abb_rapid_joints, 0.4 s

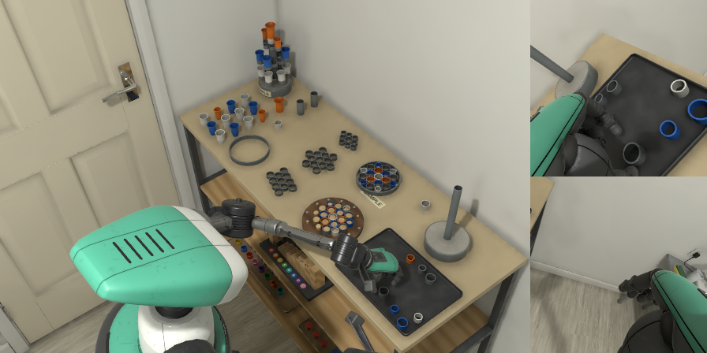R joints 77 68 -43 129 69 -95 52, 455 -229 262, 0 0 -100, 100 0 0, 96, tips 15 -12 123, 21 106 124, 4 106 125, -13 107 122, -28 104 102. L joints 50 38 -49 107 24 -82 54, 564 145 45, 3 0 -100, -99 -10 -3, 26, tips 15 -18 124, 15 -75 125, 6 -43 74, -9 -40 66, -22 -39 59. Torso joints 221. Base. Camera 154 -680 1395, 11 69 -71, 97 -23 -8
T_ROB_R: MoveAbsJ [76.7,67.9,-42.5,129.3,69.5,-94.7,51.9], vmax, fine, tool0;
T_ROB_R: g_MoveTo 96.0;
T_ROB_R: Set_thumb [14.9,-12.0,123.1];
T_ROB_R: Set_index [21.1,105.6,124.2];
T_ROB_R: Set_middle [3.9,106.3,125.3];
T_ROB_R: Set_ring [-12.5,106.7,121.6];
T_ROB_R: Set_little [-28.2,104.3,102.2];
T_ROB_L: MoveAbsJ [50.0,37.9,-48.6,107.3,24.3,-82.2,54.4], vmax, fine, tool0;
T_ROB_L: g_MoveTo 26.0;
T_ROB_L: Set_thumb [15.3,-18.3,124.1];
T_ROB_L: Set_index [15.0,-75.1,125.1];
T_ROB_L: Set_middle [6.1,-43.4,73.9];
T_ROB_L: Set_ring [-9.5,-40.3,65.7];
T_ROB_L: Set_little [-21.5,-38.9,59.5];
Set_torso [220.9];
Set_base [0.0,0.0,0.0];

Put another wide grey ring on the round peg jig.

T_ROB_R: MoveAbsJ [76.7,68.0,-42.5,129.3,69.5,-94.7,51.8], vmax, fine, tool0;
T_ROB_L: MoveAbsJ [49.7,37.8,-48.7,107.0,23.9,-81.7,54.5], vmax, fine, tool0;
T_ROB_L: g_MoveTo 26.1;
T_ROB_L: Set_thumb [14.6,-18.0,124.0];
T_ROB_L: Set_index [14.9,-74.9,125.1];
T_ROB_L: Set_middle [6.0,-43.5,74.0];
T_ROB_L: Set_ring [-9.5,-40.4,65.8];
T_ROB_L: Set_little [-21.1,-39.0,59.0];
Set_base [0.0,-0.1,0.0];
